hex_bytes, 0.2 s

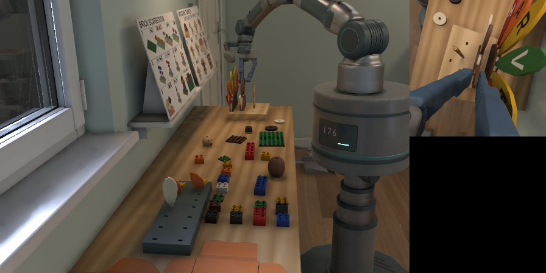R 164 420 2078, -7 96 -29, -98 -1 22, 12. Base. Camera 569, -1 31 95, 100 4 0

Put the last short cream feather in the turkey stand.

80F7FB80B800800800C8C800800800
